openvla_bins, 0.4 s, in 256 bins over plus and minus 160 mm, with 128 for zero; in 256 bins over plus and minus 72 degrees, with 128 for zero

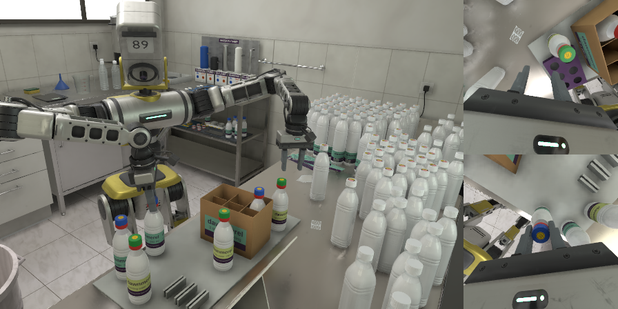R -223 140 980, 10 91 40, 15 39 -91, 30. L 200 40 1148, -3 92 38, -99 3 -14, 44. Base. Camera 687, 3 -92 -38

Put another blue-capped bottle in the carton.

132 77 108 128 128 128 0 128 128 128 128 128 128 102 128 128 128
